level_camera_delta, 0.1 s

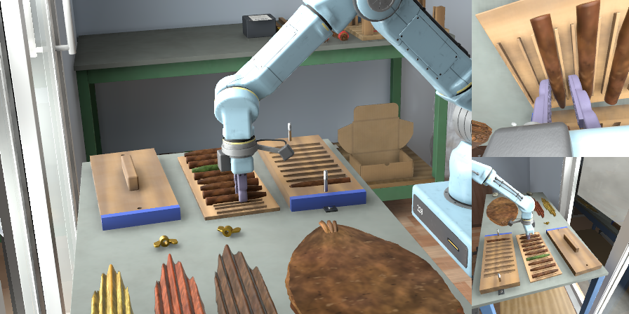R -16 602 1445, 1 100 0, -20 0 98, 23. Camera 627, -2 34 94, 100 5 0

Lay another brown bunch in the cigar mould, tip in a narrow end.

R500500500
